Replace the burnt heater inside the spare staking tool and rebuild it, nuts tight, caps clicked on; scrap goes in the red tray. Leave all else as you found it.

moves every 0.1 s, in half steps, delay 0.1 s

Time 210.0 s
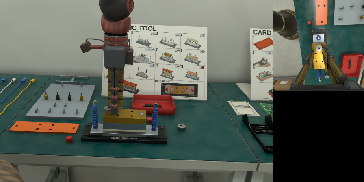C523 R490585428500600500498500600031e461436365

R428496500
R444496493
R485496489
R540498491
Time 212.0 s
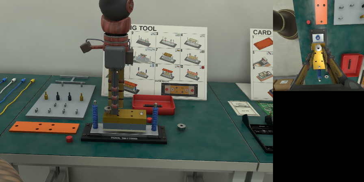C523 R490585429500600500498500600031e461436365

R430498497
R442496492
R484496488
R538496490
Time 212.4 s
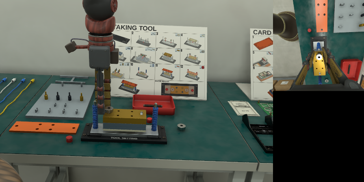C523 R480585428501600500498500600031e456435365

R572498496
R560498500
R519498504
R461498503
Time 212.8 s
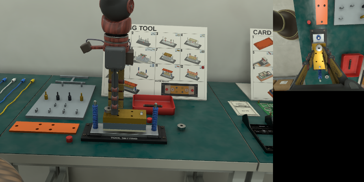C523 R490585428500600501498499600031e461436365

R428496500
R442496492
R485496489
R539498493
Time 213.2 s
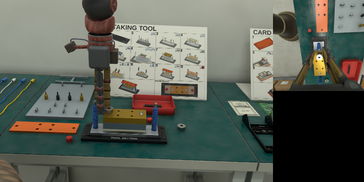C523 R480585428501600500498500600031e456435365

R572500496
R560498500
R519498504
R463496504
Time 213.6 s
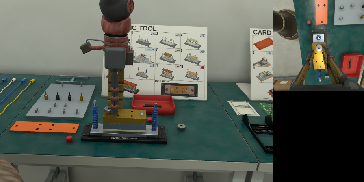C523 R490585428500600501498499600031e461436365

R428496500
R442496492
R484498488
R542498492
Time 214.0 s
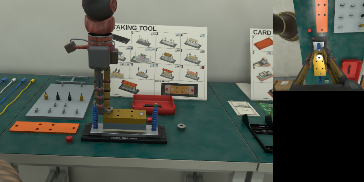C523 R479585428501600500498500600031e456435365

R575498495
R560498500
R519498504
R463498504
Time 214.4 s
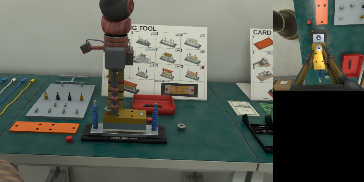C523 R490585428500600500498500600031e461436365

R428496500
R442496492
R485496489
R542498492
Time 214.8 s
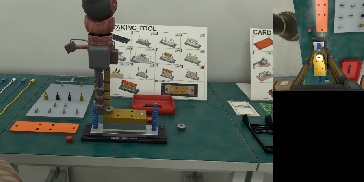C523 R479585428501600500498500600031e456435365

R574498497
R558498499
R519498504
R463498504
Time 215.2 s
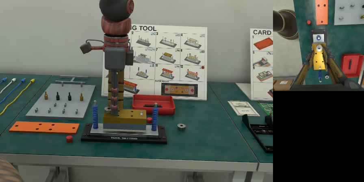C523 R490585428500600500498500600031e461436365

R430496501
R444496493
R484496488
R540498491
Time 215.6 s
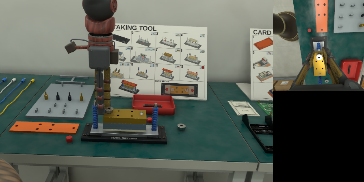C523 R480585428501600500498500600031e456435365

R574498497
R560498500
R520498505
R482496503
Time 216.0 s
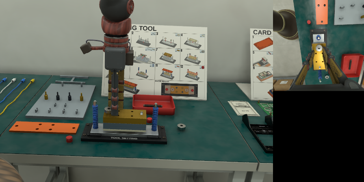C523 R490585428500600500498500600031e461436365

R462496501501494498500
R470496499501462498500
R489496498500428500500
R501498498500412500500
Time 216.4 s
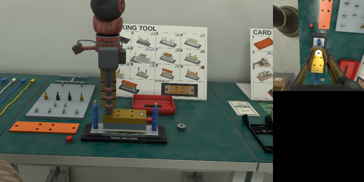C523 R485585429501600501480500598031e459436365

R504498498500416500500
R502498497500446500500
R499496497500480500500
hold
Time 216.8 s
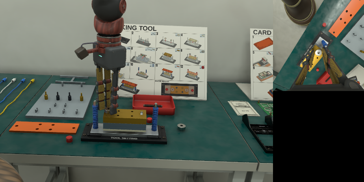C523 R485585429500600501436500577031e459436365

hold
R501496498500500500485
hold
hold
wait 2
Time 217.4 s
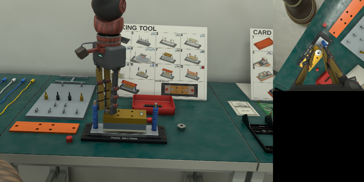C523 R485585429500600500436500577031e459436365

hold
hold
hold
R498498499500508500492
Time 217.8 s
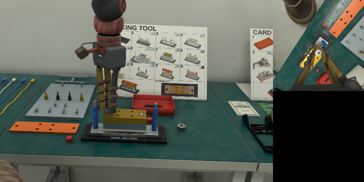C523 R485585429500600500436500577023e459436365

R498498499500546500500
R498498499500586500500
R498498499502606501500
R499498497502610501500
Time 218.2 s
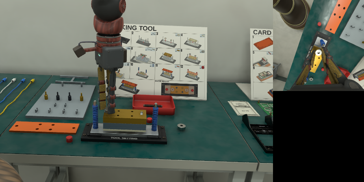C523 R485585429500600500463500593023e459436365

R499498497502612501500
R501498498502612501500
R501496498502610501500
R501496498499610502500
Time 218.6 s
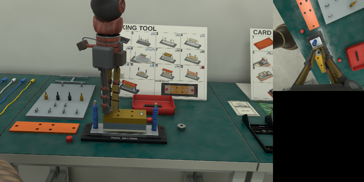C523 R485585429501600500543499590023e459436365

R502496497499612502500
R500498496500614500500
R500498496501614498500
R501498498502604501500
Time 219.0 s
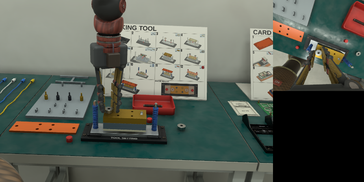C523 R485585429500600500595500531024e459436365

R501498498500566500500
R500498496500526500500
hold
hold
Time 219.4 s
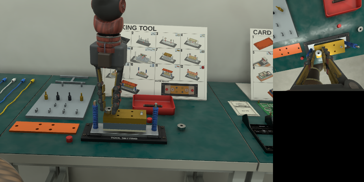C523 R485585429501600500598499483023e459436365

R499496495499502502510
R499496495499502502508
hold
hold
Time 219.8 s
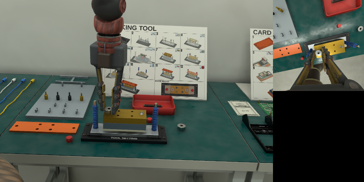C523 R485585429500600500598500482023e459436365

hold
hold
R500494500
R500474500
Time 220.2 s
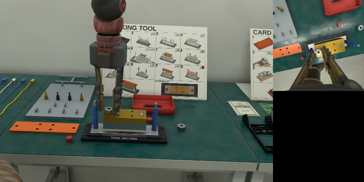C523 R485585428500600500598500481031e459436365

R500450500
R503436499501498498500
R510436499500492500500
R534444506500470500500
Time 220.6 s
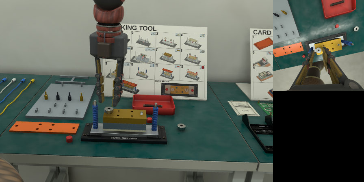C523 R485577429501600500598500482031e457431361

R562454513498448499500
R585470517498428499500
R600480519500414500500
R606494520500408500500
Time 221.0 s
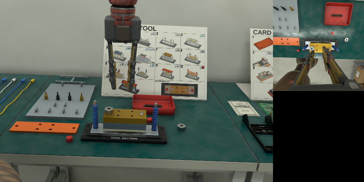C523 R497567431501600500599499517031e461430359

R606502520501406498500
R605518519499408497500
R600530519499410497500
R593548519501416498500
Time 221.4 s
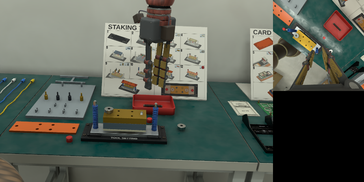C523 R520568436500600500566500575031e473437364

R583560516501424498500
R565574512502440497500
R544580507502456497500
R523570504502474497500
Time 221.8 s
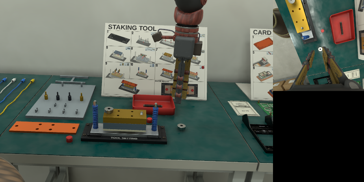C523 R538581440499600500517501599031e486451371

R509554501502488497500
R500532500
R497516498
R497504498
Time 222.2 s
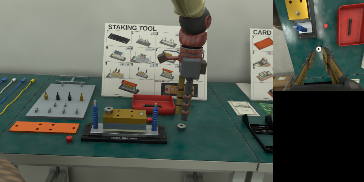C523 R542594440500600500504500600031e490460375

R497500498500500500500
hold
hold
R498496499
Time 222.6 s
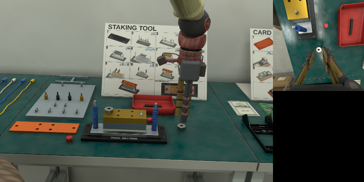C523 R542595440500600500504500600031e490461375

hold
hold
R496496500
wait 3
R498514499
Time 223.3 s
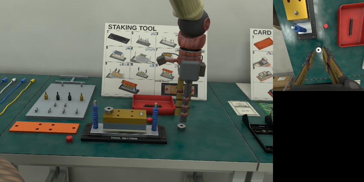C523 R541595441500600500504500600031e490461375

R498530499
R497538498
R498530499
R498516499
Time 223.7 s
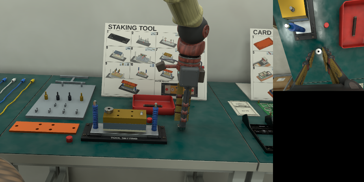C523 R542601441500600500504500600031e491464377

hold
R498496496
hold
hold
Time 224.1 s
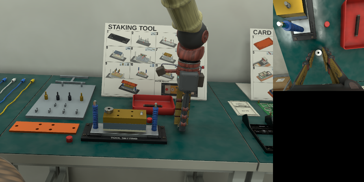C523 R542604441500600500504500600031e491466377

hold
R498496499500500500485
hold
hold
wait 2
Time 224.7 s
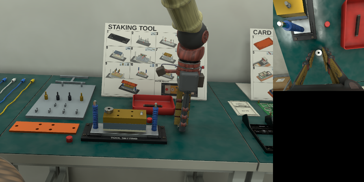C523 R542604441500600500504500600031e492466377

hold
hold
hold
R498496499500500500492
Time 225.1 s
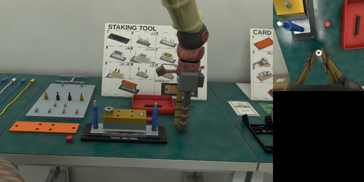C523 R542604441500600500504500600023e492466377

hold
R497488498
R497476498
R497456498502498501500
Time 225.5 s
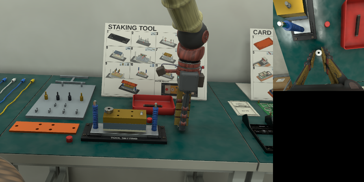C523 R542603441500600500504500600023e491466377

R494434499500492500500
R482414494500476500500
R466404487500452500500
R451406481500432500500
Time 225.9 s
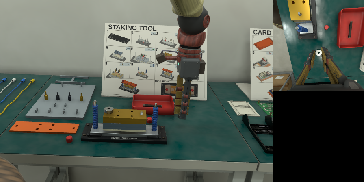C523 R540591440500600501496499600023e488457374

R441418478498416499500
R437436477497408501500
R437450477497408501500
R437464477497408501500
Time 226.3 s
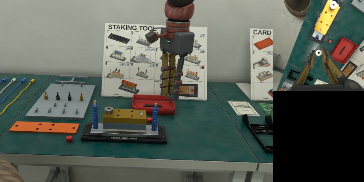C523 R529574436500600501442499581023e479442366

R436472475499406502500
R436482475499408502500
R440494477500412500500
R451508481500428500500
